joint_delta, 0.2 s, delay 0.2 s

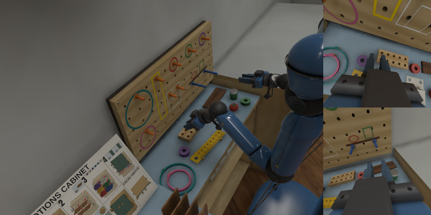R joints 5 -36 138 -6 -25 7, 428 -258 230, 96 -13 -23, -14 -99 -1, 25. L joints -18 -2 119 -14 -74 22, 550 122 164, 72 2 -70, 8 -100 5, 19. Torso joints 664. Base. Camera 37 819 1016, 53 -56 -64, -80 -57 -17

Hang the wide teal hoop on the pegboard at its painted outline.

R500500500499500501500 L626582394617283401500 B500500500
